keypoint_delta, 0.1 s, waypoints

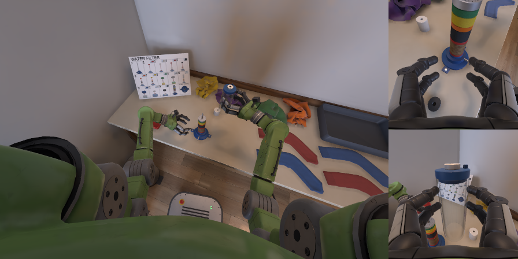R 166 467 470, -68 0 73, 73 0 68, 52, tips 18 -34 146, 18 34 146, -18 34 146, -18 -34 146. L -44 690 448, 80 60 11, 19 -6 -98, 58, tips 18 37 146, 18 -37 147, -18 -37 147, -18 37 146. Base. Camera 786, 0 85 52, 100 0 0

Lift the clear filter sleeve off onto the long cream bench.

R542565510510500506488500489t500510498i500486497m500486497r500515497 L501505503508484481525476492t500500501i500500500m500500500r500501501 B500500500
